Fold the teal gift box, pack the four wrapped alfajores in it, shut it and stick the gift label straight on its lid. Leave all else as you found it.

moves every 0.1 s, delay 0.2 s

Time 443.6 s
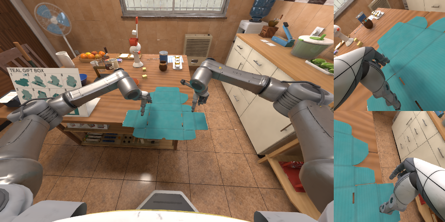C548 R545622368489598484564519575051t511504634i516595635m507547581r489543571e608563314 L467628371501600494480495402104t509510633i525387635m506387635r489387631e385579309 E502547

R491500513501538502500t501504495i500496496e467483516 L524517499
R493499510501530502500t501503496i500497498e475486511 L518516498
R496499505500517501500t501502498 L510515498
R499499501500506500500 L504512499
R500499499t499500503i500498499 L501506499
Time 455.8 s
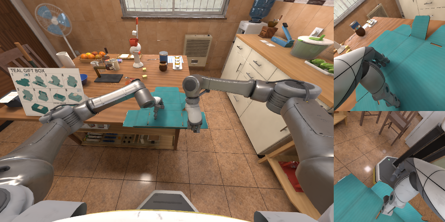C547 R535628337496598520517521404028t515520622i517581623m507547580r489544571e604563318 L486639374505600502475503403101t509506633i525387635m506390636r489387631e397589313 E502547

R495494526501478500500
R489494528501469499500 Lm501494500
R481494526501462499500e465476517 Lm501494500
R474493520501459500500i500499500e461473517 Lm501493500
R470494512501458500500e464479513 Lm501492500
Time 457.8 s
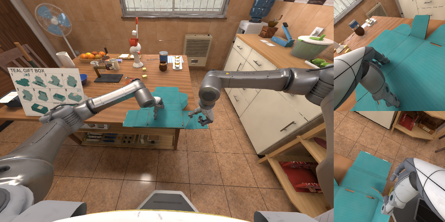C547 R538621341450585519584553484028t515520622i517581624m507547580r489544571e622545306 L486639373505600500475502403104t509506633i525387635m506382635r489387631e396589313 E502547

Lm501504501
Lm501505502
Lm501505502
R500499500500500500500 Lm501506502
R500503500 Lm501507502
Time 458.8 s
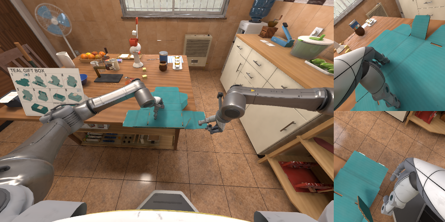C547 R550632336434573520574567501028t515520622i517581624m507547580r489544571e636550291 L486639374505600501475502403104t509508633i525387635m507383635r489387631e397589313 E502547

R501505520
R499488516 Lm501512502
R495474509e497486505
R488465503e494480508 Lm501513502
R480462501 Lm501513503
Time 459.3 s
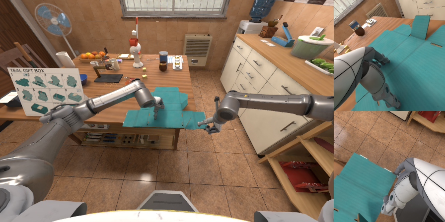C547 R552640343434573520574567501028t515520622i517581624m507547580r489544571e634555293 L486639374505600501475502403104t509508633i525387635m506384634r489387631e396589313 E502547

R471464501500500499500 Lm501514503
R464469502500500498500i500497499 Lm501515503
R458478502500500496500
R454486502500499494500i500496499 Lm501516502
R451496502500499491500 Lm501517502
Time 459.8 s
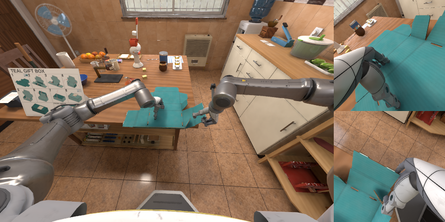C547 R541623344436574521575566500029t515520622i516584624m507547580r489544571e628547301 L486640374505600501475503403104t509508633i525387635m506384635r489387631e396589313 E502547

R451505502500500489500i500496500m500501501
R452513502500500488500 Lm500517502
R460516502500500489500i500498501
R495502502500499501500i499502502
R532483500500499514500i499505503e555493472 Lm500516502
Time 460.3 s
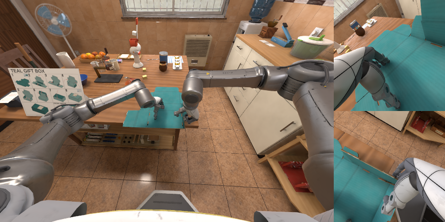C547 R518621344450584521586551500026t515520622i517577621m507547579r489544571e600547321 L486640374505600501475503403104t509508633i525387635m507386635r489387631e397589313 E502547

R550468497500500518500i499504502e573486457
R547460497500500515500
R537453498500500509500 Lm499515503
R528453499i500501499
R515469500500499501500i500500499
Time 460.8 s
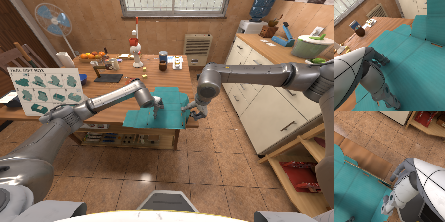C547 R529610344437575521576564500028t515520622i516581624m507548580r489544571e618541308 L486639374505600502475503403104t509509633i525387635m507387635r489387631e396589313 E502547

R505488500
hold
hold
hold
hold
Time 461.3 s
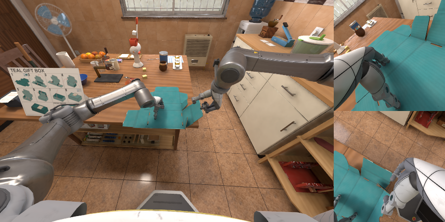C547 R537597344434573520574567501028t515520622i516581623m507548580r489544571e627535300 L486639374505600502475503403104t509508633i525387635m507387636r489387631e396589313 E502547

R499500499
hold
Lm499514501
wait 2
R501497511499483493500 L498495496
R502495522499465487500 L497480495
R499495526500458485500 L495469495t500501500m500501501
R494497524503458485500e476493520 L492465491500499500500t500503500m501490499
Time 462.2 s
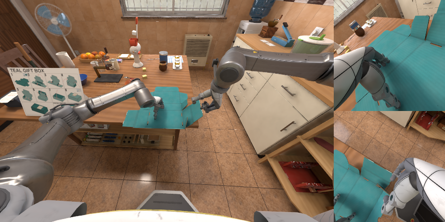C547 R537597346435575513576564508028t515520622i516581623m507548580r489544571e626535301 L486638373505600501474502403100t509507633i525387635m506395636r489387631e396588313 E502547

R484500522508458486500e472495522 L484465484503498501500m501488499
R475504520511458487500e471498522 L477467477504497501500t500502500
R468508519514458489500e472500520 L471469472505497501500m500496499
R464510519516458490500 L468470470505496501500
R463510519516458491500 L467471468506496501500e469484479
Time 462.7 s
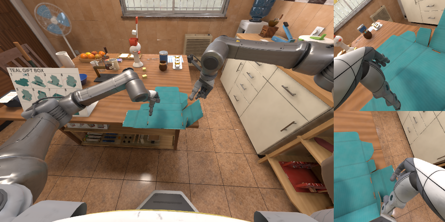C548 R533597357463590478560541569028t515520622i516581623m507548580r489544571e613532310 L480621366505600504477505403104t509510633i525387635m507389636r489387631e388579312 E502547

R465509517515461492500 L469473470505496501500e472485479
R479506510510475495500 L481483481503498501500
R493502503 L494494493
R500500500502499501500
R501500499
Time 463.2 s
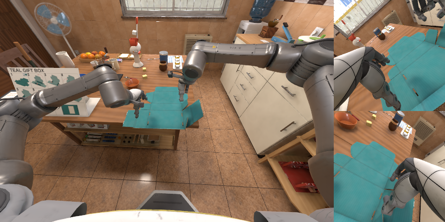C547 R518603366492599485504515599028t515520622i516581623m507548580r489544571e602534318 L465608353503599514483515402104t509510633i525387635m507387635r489387631e374571302 E502547

hold
hold
L500499499
L501498499
R502499498 L501498498
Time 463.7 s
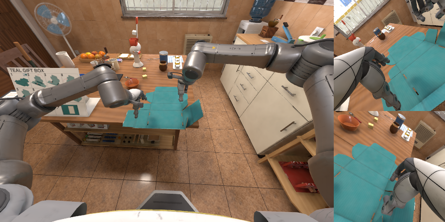C548 R517603366491599486503514599028t515520622i516581623m507548580r489544571e602534318 L465608352503599514483514402104t509510633i525387635m507387635r489387631e374570302 E502547

hold
hold
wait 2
Rt499498503i500504504m500499504r500500501
Rt498490510i502514511m499501522r500498514
Rt496479512i503524511m498524544r499508540
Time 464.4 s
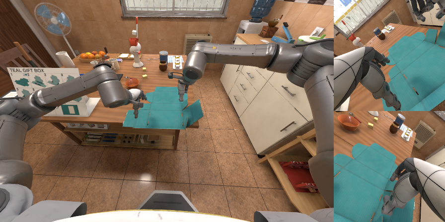C548 R517603366491599486503514599028t515520622i516581623m507548580r489544571e602534318 L465608352503599514483514402104t509510633i525387635m507387635r489387631e374570302 E502547

Rt495476507i505521506m500558546r497548556
Rt497482501i507514501m501559528r499567541
Rt499491498m502534508r501555515
Rm501515500r501525500
Rr501509499
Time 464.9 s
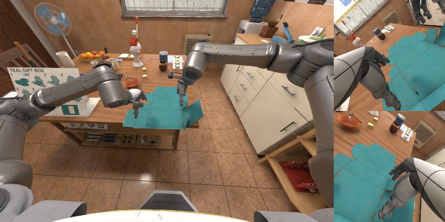C548 R517603366491599486503514599099t509493634i523611635m506604636r487598633e602534318 L465608352503599514483514402104t509510633i525387635m507387635r489387631e374570302 E502547

Rt500499500
Li499500500m499507500r500502500
Li496500500m498535493r499521500
Li493500500m499558470r499555485
Li493500499m501551452r500561458
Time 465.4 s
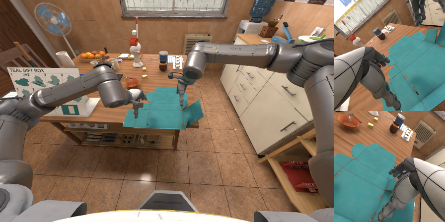C548 R517603366491599486503514599104t509490633i525611635m507613636r489613632e602534318 L465608352503599514483514402104t509510633i524387635m506393635r489389631e374570302 E502547

Lm501525461r501540444
Li498498499r502513460
Lm501502492
Lm500501494r501500495
R499501500500499500500 L500500498t501496501i500501500r500500498
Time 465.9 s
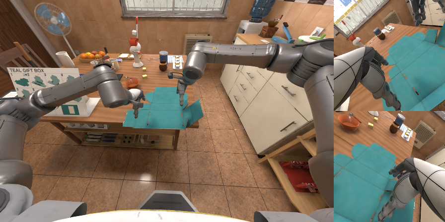C548 R517603366491599486503514599104t509490633i525611635m507613636r489613632e602534318 L465608352503599514483514402072t509510633i516391635m506452585r489457574e374570302 E502547

R495510502502496500500 L496507490t501492501i500504500
R490520505505493499500 L492515480t502490501i500506500
R488525506506492499500 L491519476t502490500i500506499
R488525506506492499500 L491518476t502490499i500502498
R490526505506492499500 L492517478t502491496i500502498
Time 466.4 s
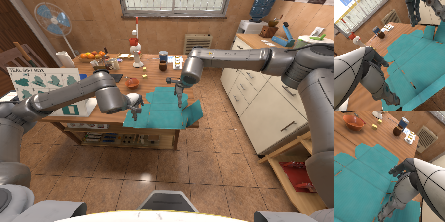C548 R514609368493599490496510599104t509490633i525611635m507613636r489613632e601536319 L462612347503599514483514402058t510500634i516400638m506453580r489457571e371571299 E502547

R491526504506493500500 L493515481t502491493i500503498
R493526503504495500500 L495511485t503491491i500507496
R495525502503496500500 L497507489t502494494i500509492
R498525501 L499504493t501496496i500509491
R500525500 L500502497t501498498i500504495
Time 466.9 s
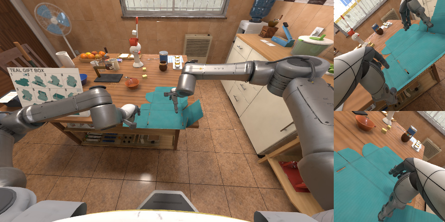C548 R509623372495600498484502599104t509490633i525611635m507613636r489613632e596545322 L458620337503599514483514402037t514484625i517409633m506453580r489457571e366575291 E502547

R501523499 Li500504496
R501520499 L500501499t500499499i500503498
R501515499 L501502499
R501511498 L501503499t499501503i500502500
R501508499 L501504499t500494501i501508498m500500498r500500498
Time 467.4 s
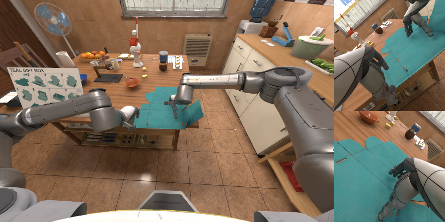C548 R509636372495600498483501599104t509490633i525611635m507613636r489613632e595553322 L458622336503599514483514402030t514481622i517418624m506453580r489457571e366575290 E502547

R500508499 L500505499t500499500i500501500m501500500r500500501
R500507499 L500505499t500499498i499498500m500500501r500500501
R501509498 L501504499
L501502500i500498500
R501508499
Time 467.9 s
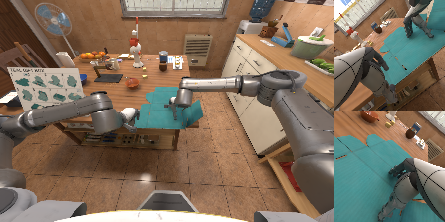C547 R509639372495600500483499599104t509490633i525611635m506613635r489613632e594556323 L458624337503599514483514402026t515479623i517421623m507453580r489457571e366577290 E502547

hold
hold
R502507498497499500500m501500502
hold
L501500500
Rm501501502
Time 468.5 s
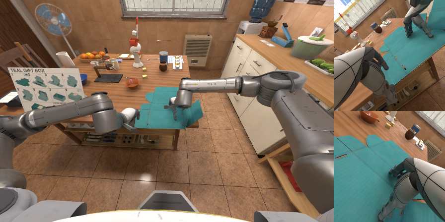C547 R509639373495600502483497598104t509489633i525611635m506612635r489613632e594557323 L458625337503599514483514402027t515479622i517419623m506453580r489457572e366577290 E502547

Rt500502501
L501499500
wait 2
L501513502
L500525504
R501508499 L500528506
L499522509500499500500
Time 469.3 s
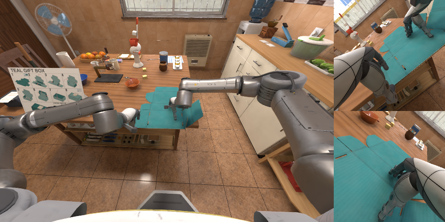C547 R509639373495600502483497598104t509490633i525611635m506612635r489613632e594557323 L458627337503599514483514402027t515479622i517419623m506453580r489457572e366579290 E502547

Rm501502501 L499508516
L499494524
Rm502502501 L502488530
L507489532
Rm502502501 L515491529
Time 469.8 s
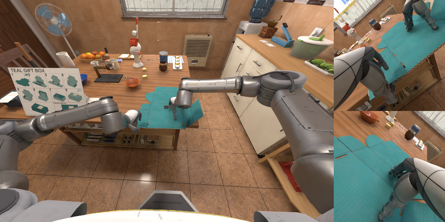C547 R509639373495600502483497598104t509489633i525611635m506612635r489613632e594557323 L458635345502599513484514402028t515480622i517419623m506453580r489457572e367582290 E502547

L522492525
L528494518e525511522
Rm502503501 L533496511
L535499501
L531498494t500498499
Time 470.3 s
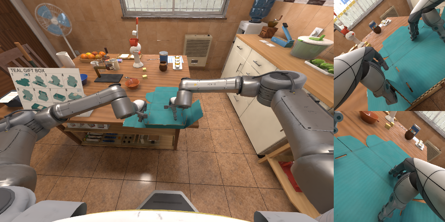C547 R509639373495600502483497598104t509489633i525611635m506612635r489613632e594557323 L466630359503599513484513402029t514481622i517419623m506453580r489457572e377583301 E502547

Rt500502501 L507484495
L482469501500499500500
L476467505498491499500
Rt500502501 L483474508496482497500t500501500
L489487514494471495500e518503513
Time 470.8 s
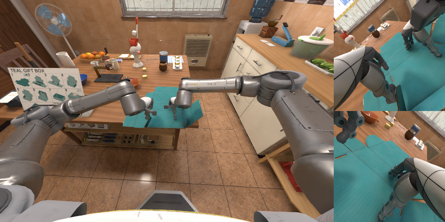C547 R509639373495600502483497598104t509490633i525611635m507612635r489613632e593557323 L475625358502599514484514402027t515479622i517419623m506453580r489457572e382581307 E502547

Rm501503501 L490500519492462494500t500501501e526504518
R501509499 L490506522491457494500e527488524
L489507523490456494500e525473526
R502510498 L488506522491456494500e526468525
Rm501504501 L488506522491456494500e525469522
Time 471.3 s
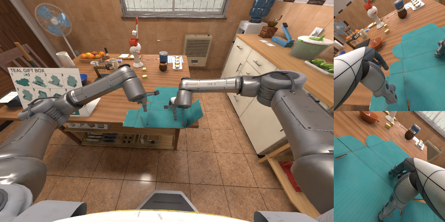C547 R509639373495600502483497598104t509490633i525611635m506612635r489613632e594557323 L466618366508600504540501408028t515480622i517419623m506453580r489457572e390578314 E502547

L489506522491457494500e524471519
L488507522491458494500e523474516
L488512521492464495500e521484512
R501511499 L489520519494472496500e518498508
L490530517497484498500
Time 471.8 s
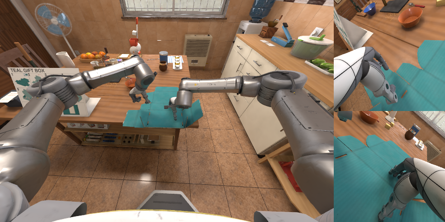C547 R509639373495600502483497598104t509490633i525611635m507613635r489613632e594557323 L460622378520598498592481467028t515480622i517419623m506453580r489457572e402562325 E502547

L493537514
L497534508
L501526502501500500500
L506513500
L508504499
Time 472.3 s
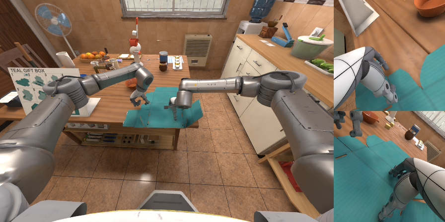C547 R509639373495600503483497598104t509490633i525611635m506613635r489613632e594557323 L456637386524597498597476495028t515480622i517419623m506453580r489457572e409566327 E502547

L509500500
L508500500
L505500500
L503500500i500503500
Rm502504500 L502497500
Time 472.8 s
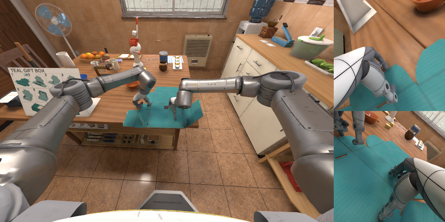C547 R509639373495600503483497598104t509490633i525611635m506613635r489613632e594557323 L460640386524597499597476495029t515480622i516416624m506453580r489457572e411568327 E502547

L502494500i500505500
Rt500503501 L502491500i501506499
R502510498 L503488499i501507499
Rt501504501 L506484499i501508498
L510482500
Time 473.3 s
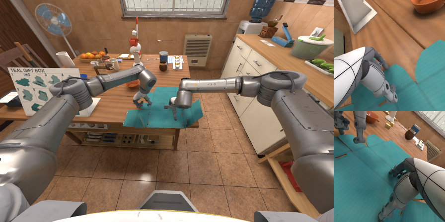C547 R509639373495600502483497598104t509490633i525611635m507613635r489613632e594557323 L460638386524597499597476494030t515480623i516415624m506453580r489457572e412567327 E502547

Rm501503502 L513482499i501508498
Rm501503502 L514484499i501509498
L508489500
L499496500
L488507501
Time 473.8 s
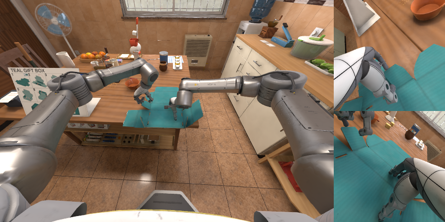C547 R509639373495600502483497598104t509490633i525611635m507613635r489613632e594557323 L463630386524597499597476495029t515480623i516417623m506453580r489457572e413562329 E502547

Rt501504500 L481516501i500499501
L481525500i499495501
Rt501504501m500502502 L485528500i499495501
Rm500502501 L492520500
hold
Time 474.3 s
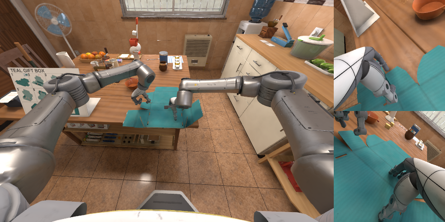C547 R509639373495600502483497598104t509490632i525611635m507614635r489613632e594557323 L458634386524597499597476494026t515480623i517422623m506453580r489457572e409564327 E502547

Rm500502501
hold
Rm500501501 L501500500
L507502501
L514503502
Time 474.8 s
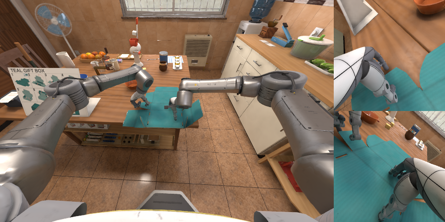C547 R509639373495600502483497598104t509491633i525611635m507614635r489613632e594557323 L456639386524597499597476494028t515480623i517419623m506453580r489457572e408567326 E502547

L518500502
L518495500
L517487499
L517480499e511495504
L521479500
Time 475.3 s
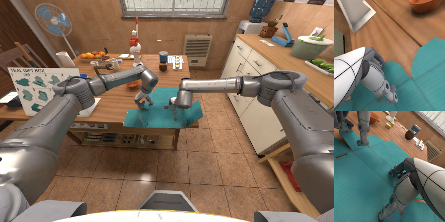C547 R509639373495600502482497598104t509490633i525611635m506613635r489613632e594557323 L463639386524597499597476494028t515480623i517419623m506453580r489457572e414567328 E502547

L525483500
Rm501500502 L530489499i501504499
L532496499i501505499
L532503499i501505499
L527505499
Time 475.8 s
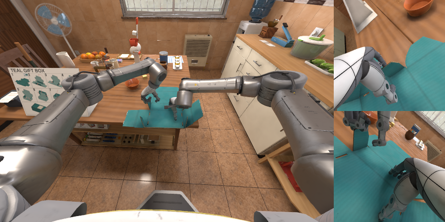C547 R509639373495600502482497598104t509490633i525611635m507613635r489613632e594557323 L477630386524597499597476494029t515480623i516417624m506453580r489457572e422564331 E502547

L506490499500501500500i500503500
L483473499i500502500e483476501
Rm500500501 L466467497e469465499
L462473496i500499500e465471495
L475484498i500498500
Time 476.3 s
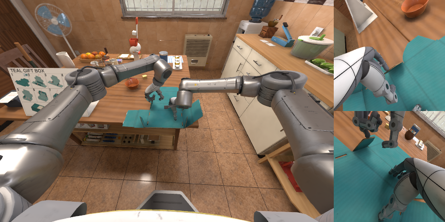C547 R509639373495600502483497598104t509490633i525611635m507613635r489613632e594557323 L479623385524597499597476493027t515480623i517421623m506453580r489457572e427559332 E502547

L490495499
L499500500
hold
hold
Rm500499502
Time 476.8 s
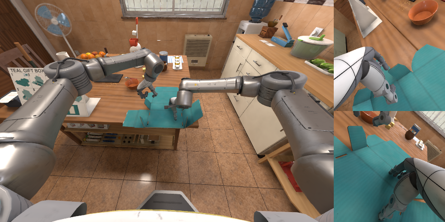C547 R509639373495600502482497598104t509490633i525611635m507613635r489613632e594557323 L471618384524597499597476494028t515480623i517419623m506453580r489457572e417552331 E502547

L499501500
hold
hold
Rm500499502
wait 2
L487504479502498493500
L473507457504497487500
Rm499499502 L465508448505497484500
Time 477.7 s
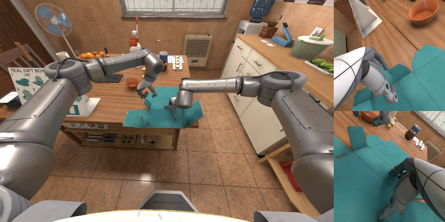C547 R509639373495600502482497598104t509490633i525611635m507613635r489613632e594557323 L471618383525597499597475494028t515480623i517419623m506453580r489457572e417552331 E502547

L467508448504497483500
L469508448504497483500
L470508449503497484500
L471510451503498485500
Rm500499501 L472514456503498486500
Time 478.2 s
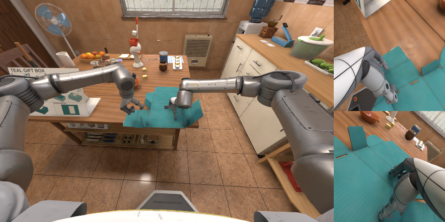C547 R509639373495600502482497598104t509491633i525611635m506613635r489613632e594557323 L455622356551585511586449495028t515480623i517419623m506453580r489457572e381556312 E502547

L477522467502498489500
L483530479501499493500
L490536492500500496500
Rm500498502 L493537502
L497526512
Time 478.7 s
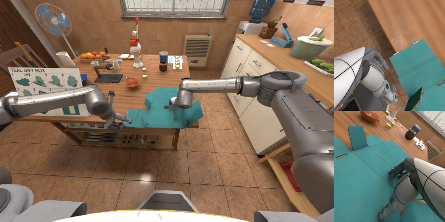C547 R509639373495600502482497598104t509491633i525611635m506613635r489613632e594557323 L444633340566573517575434495028t515480623i517419623m506453580r489457572e360559288 E502547

L500510519
L502491517
L505476512
L512465506
L519461501
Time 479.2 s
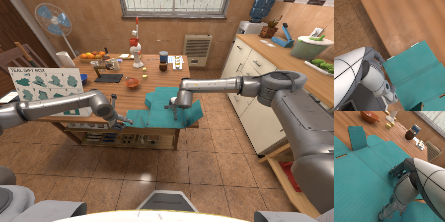C547 R509639373495600502482497598104t509490633i525611635m506613635r489613632e594557323 L442641345567573516574433495028t515480623i517419623m506453580r489457572e361564288 E502547

L528464500500500501500i500501500
Rm501498502 L536469500500500502500
L542478499500500504500i500502500
L546486499501500507500i500503500
L548496499501501509500
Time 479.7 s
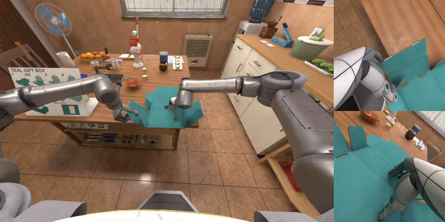C547 R509639373495600502482497598104t509490633i525611635m506613635r489613632e594557323 L453622347566574517575434495029t515480623i516417624m506453580r489457572e367559297 E502547

L549504499500501511500i500503500e554505545
L548513499500500513500i500503500m501499500e561508543
L541516499501500511500e555508533
L506502501500500499500i499497502
L468483502499500487500i499495503
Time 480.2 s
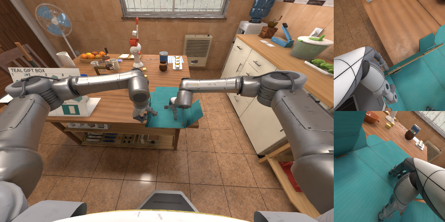C547 R509639373495600502482497598104t509491633i525611635m507613635r489613632e594557324 L478622346550585517587450495025t515480623i517424621m507453580r489457572e391560320 E502547

L450469501499500482500i499495502m499500500
L453461501500500485500
Rm500498502 L463454501500500491500i500499499
L472453501i500501499
Rm500498502 L485470501499501499500
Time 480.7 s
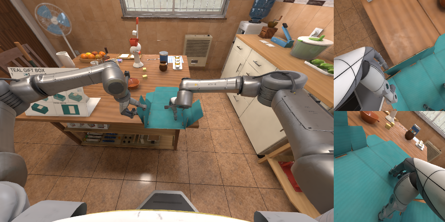C547 R509639373495600502482497598104t509491633i525611635m507613635r489613632e595557323 L463608347565574518575434495029t515480623i516418625m506453580r489457572e375555306 E502547

L496489501
hold
hold
hold
hold
hold
